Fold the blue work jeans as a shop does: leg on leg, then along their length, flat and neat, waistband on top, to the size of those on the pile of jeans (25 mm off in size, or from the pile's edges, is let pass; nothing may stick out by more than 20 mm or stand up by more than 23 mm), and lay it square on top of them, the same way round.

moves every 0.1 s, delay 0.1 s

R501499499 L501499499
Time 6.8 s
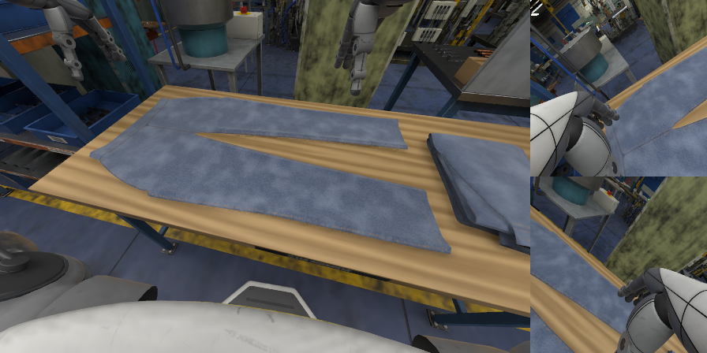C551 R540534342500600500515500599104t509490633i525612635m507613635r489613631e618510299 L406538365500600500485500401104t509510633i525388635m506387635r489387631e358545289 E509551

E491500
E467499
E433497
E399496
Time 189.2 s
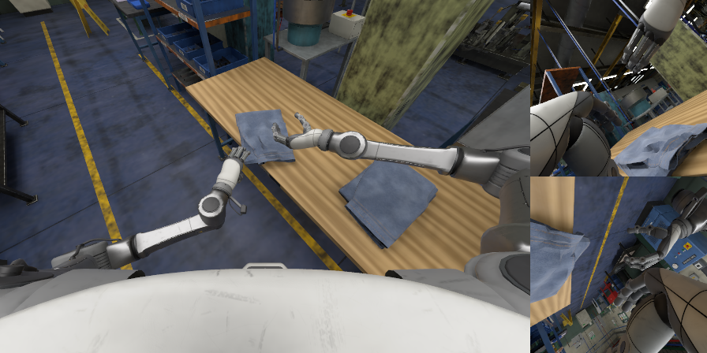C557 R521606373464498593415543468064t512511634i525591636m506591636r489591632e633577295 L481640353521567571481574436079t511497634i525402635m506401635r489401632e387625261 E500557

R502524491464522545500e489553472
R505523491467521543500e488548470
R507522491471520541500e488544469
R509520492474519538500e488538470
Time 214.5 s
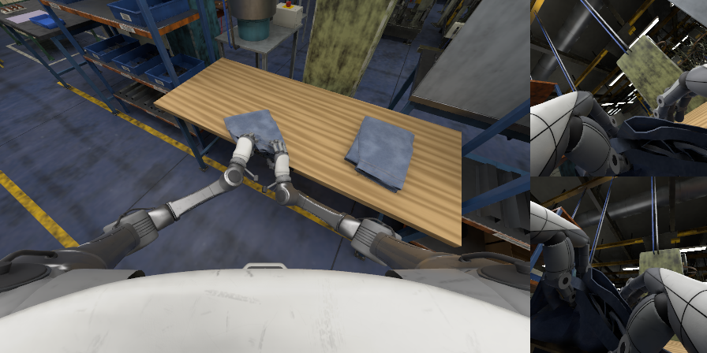C557 R507659386462537585525416548075t511506634i525596636m507596636r489597632e580633278 L489648391523557579484582445009t515469635i525445636m507444637r489448632e407626283 E500557

R497498512 Lt502481495
R497498512 Lt502481495
R497498512 Lt502481495
R498498512 Lt502481495
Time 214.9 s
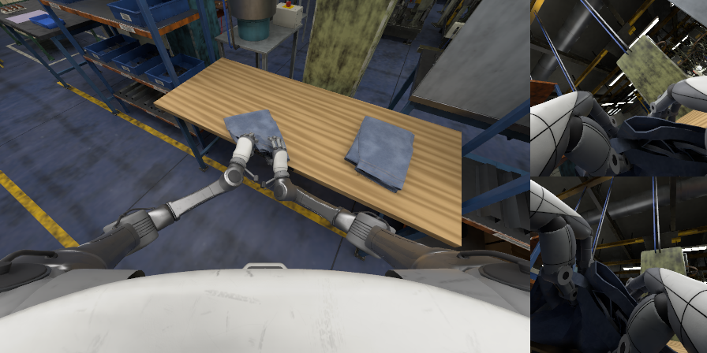C557 R505659392462537585525416548075t511506634i525596636m507596636r489597632e577632283 L489648391523557579484582445009t515469635i525445636m507444637r489448632e407626283 E500557

R498498511 Lt502481495
R498498510 Lt502481495
R498499508 Lt502481495
R498498505 Lt502481495
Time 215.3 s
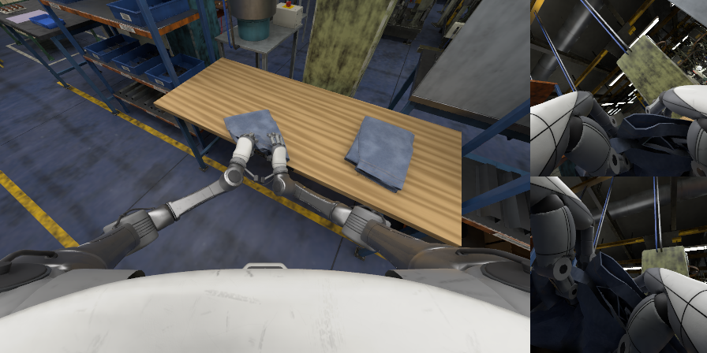C557 R504659397463537585525416548075t511505634i525596636m507596636r489597632e574630287 L489648391523557579484582445009t515469635i525445636m507444637r489448632e407626283 E500557

R500498502t500500499 Lt502481495
Lt502481495
Lt502481495
R500499499 Lt502481495
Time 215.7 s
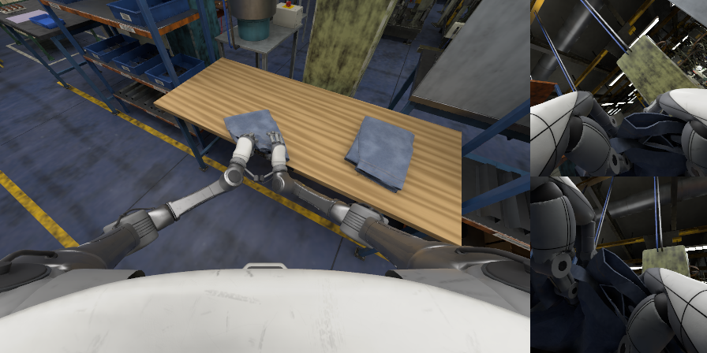C557 R504659398463537585525416548075t511505634i525596636m507596636r489597632e573629288 L489648391523557579484582445009t515469635i525445636m507444637r489448632e407626283 E500557

Lt502481495
R501498500 Lt502481495
R503497500500499499500 Lt502481495
R505495500500499497500t500500501 L500499499t502481495
R507494500500498496500 Lt502481495
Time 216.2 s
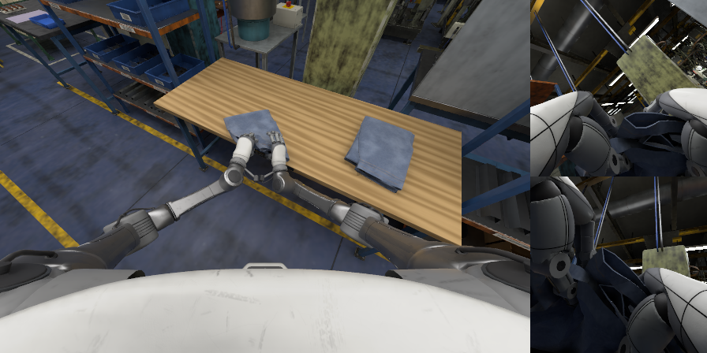C557 R504658399463538585524416548075t511505633i525596636m507596636r489597632e574629289 L489648391523557579484582445009t515469635i525445636m507444637r489448632e407626283 E500557

R508493501500498496500 L500499498t502481495
R509492502500497496500 L501500498t502481495
R508491502499497495500 Lt502481495
R508491502500498495500t500501500 L500500499t502481495
